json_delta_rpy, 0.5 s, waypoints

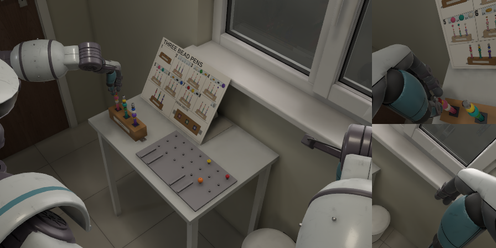R 594 -582 1175, -1 0 -100, 100 0 -1, 119, tips 21 -14 152, 30 130 154, 6 130 155. L 759 385 888, -1 0 -100, -88 -47 0, 7, tips 21 -44 153, 34 -72 155, 9 -72 154. Base. Camera -16 -640 1823, 57 47 -67, 64 -77 0

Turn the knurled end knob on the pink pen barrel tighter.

{"right": {"position": {"x": 0.1, "y": -0.3, "z": 0.6}, "rotation": {"roll": 0.0, "pitch": -0.5, "yaw": 0.0}}, "left": {"position": {"x": 0.0, "y": -0.1, "z": 0.0}, "rotation": {"roll": 0.3, "pitch": -0.4, "yaw": -0.5}, "grip": 0.00, "thumb": {"thumb_x": 0.9, "thumb_y": -9.0, "thumb_z": -2.7}, "index": {"index_x": -0.6, "index_y": 6.0, "index_z": -1.6}, "middle": {"middle_x": -0.5, "middle_y": 5.1, "middle_z": -1.9}}, "base": {"forward": 0.2, "left": -0.2, "turn_left": 0.0}}
